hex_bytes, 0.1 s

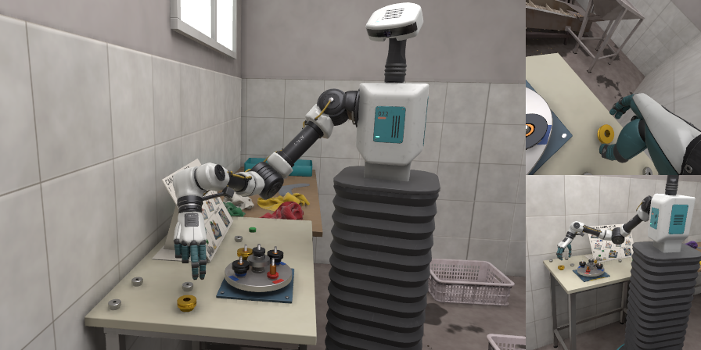R -152 428 928, 1 100 1, 19 1 -98, 57, tips 15 10 125, 23 83 126, 7 83 126, -10 40 66, -21 39 60. Base. Camera 1379, 0 20 98, 100 -2 0

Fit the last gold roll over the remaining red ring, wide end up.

7C582984780280782465E800800800800800800800800800800800800800800800800800800
